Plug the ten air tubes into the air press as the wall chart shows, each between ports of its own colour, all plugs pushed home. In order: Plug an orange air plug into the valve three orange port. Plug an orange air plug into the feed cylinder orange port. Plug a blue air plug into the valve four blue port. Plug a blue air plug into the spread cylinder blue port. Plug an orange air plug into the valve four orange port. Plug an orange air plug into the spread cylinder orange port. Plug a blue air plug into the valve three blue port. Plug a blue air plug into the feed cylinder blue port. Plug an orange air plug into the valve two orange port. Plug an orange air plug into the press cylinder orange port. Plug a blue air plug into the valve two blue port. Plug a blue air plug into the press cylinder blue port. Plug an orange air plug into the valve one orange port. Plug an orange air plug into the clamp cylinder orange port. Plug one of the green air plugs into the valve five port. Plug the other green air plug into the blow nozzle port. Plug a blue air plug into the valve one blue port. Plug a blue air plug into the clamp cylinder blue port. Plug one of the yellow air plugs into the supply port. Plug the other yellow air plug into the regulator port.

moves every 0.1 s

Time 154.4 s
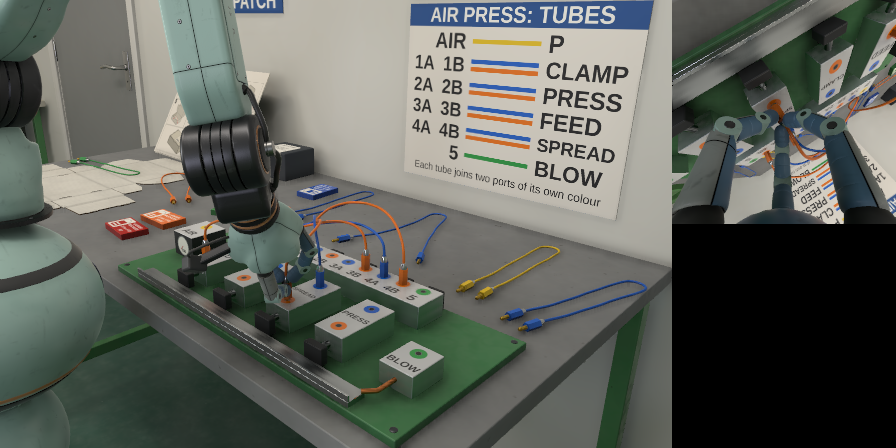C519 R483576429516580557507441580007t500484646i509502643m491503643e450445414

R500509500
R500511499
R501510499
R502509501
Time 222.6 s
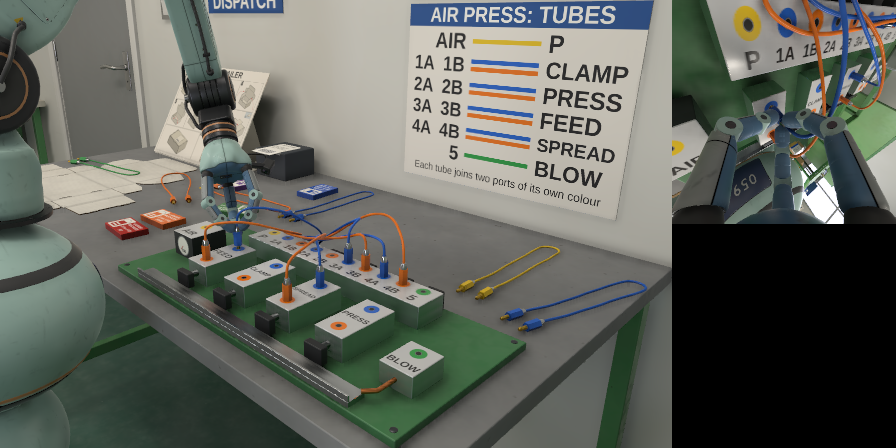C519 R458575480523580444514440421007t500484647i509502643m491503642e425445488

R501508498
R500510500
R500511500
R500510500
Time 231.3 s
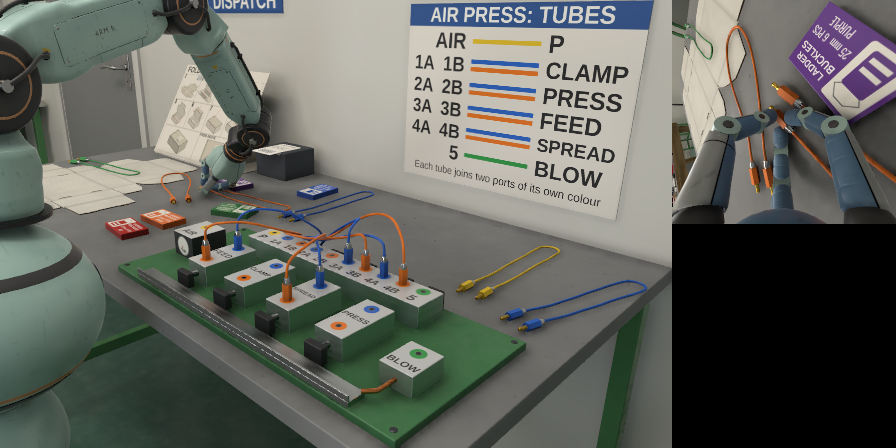C519 R420593600445568548552573455013t500482647i512503644m487503644e429488515

Rm503504501
R499503500
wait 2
R499497500
R499490500
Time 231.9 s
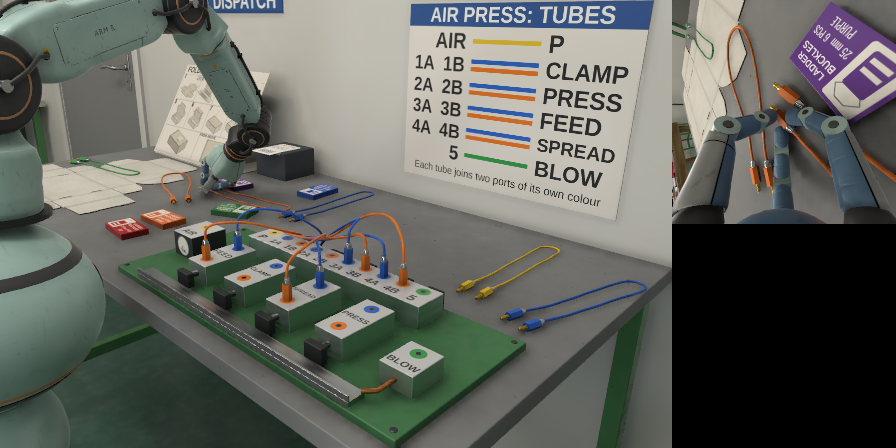C519 R420592600445569548552573455014t500482647i512504645m487505646e429488515

R499482501i494501498m505500499
R500478500i494498498m506499498
R500486500i492497497m508498498
R500495500i491497496
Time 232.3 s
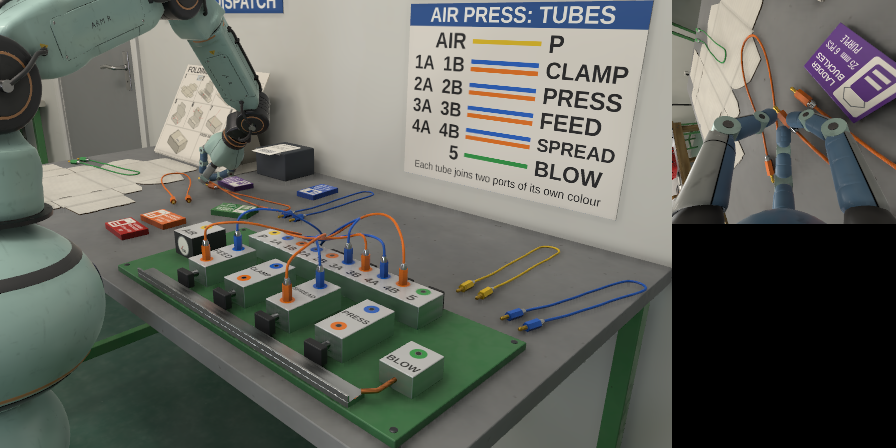C519 R420585600445569548552573455012t500482647i510506645m489506646e428482514

Ri490497495m509499497
Ri489497495m509499497
Ri491495496m508496496
Ri486492491m515492491
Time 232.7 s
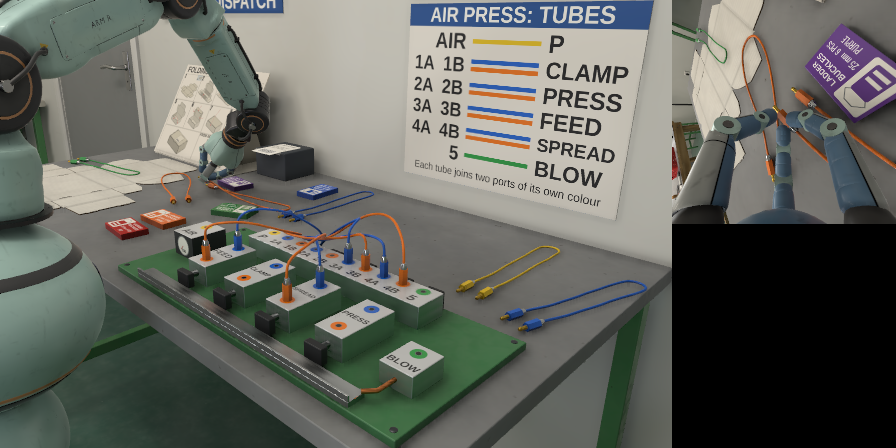C519 R420584600445568547552573455011t500482647i510505646m490505647e428482513

Rm515493491
Ri486495491m514496492
Ri486498492m514500493
hold
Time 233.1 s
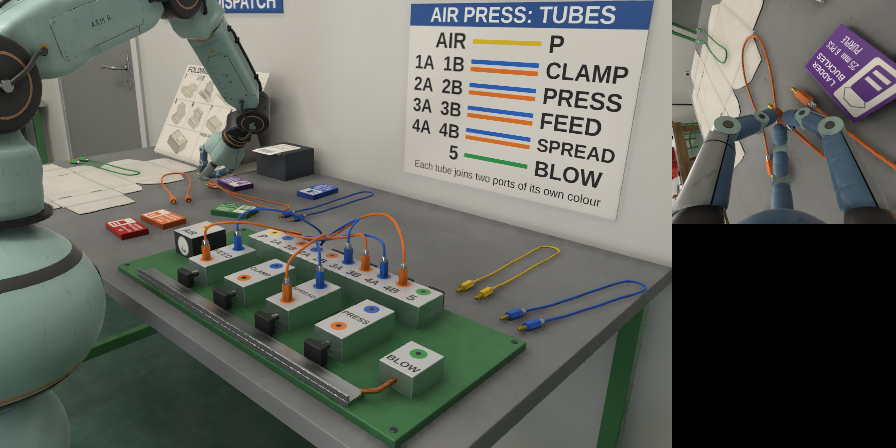C519 R420584600445568547552573455009t500482647i510501645m490500645e428482513

hold
hold
hold
hold
R500488500
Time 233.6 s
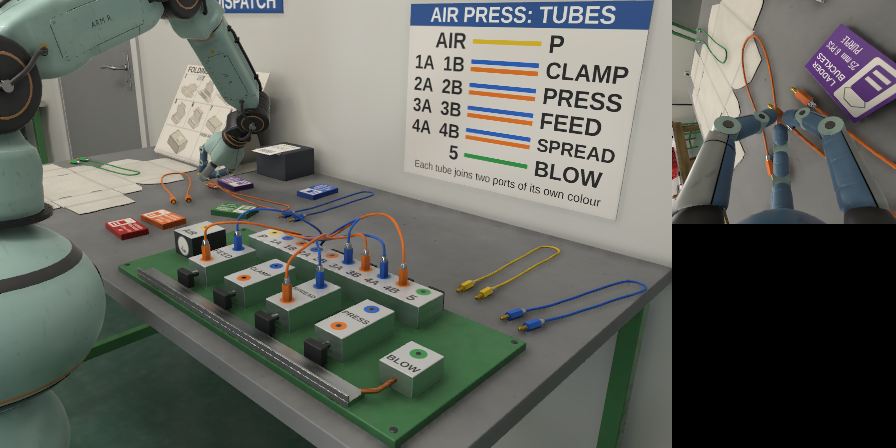C519 R420584600445569547552573455009t500482647i510501645m490500645e428482513

R500474500498500500500
R500462500496500499500
R500456500494500498500
R499450498492500498500
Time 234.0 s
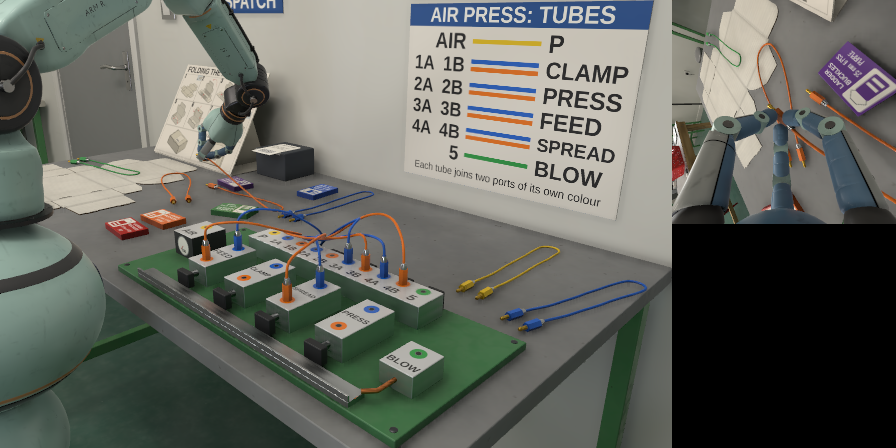C519 R420569600446572544553570451009t500482647i510501645m490501645e425471510

R499449495491500498500
R498449491491501498500
R497450487491501498500
R496451484490500498500
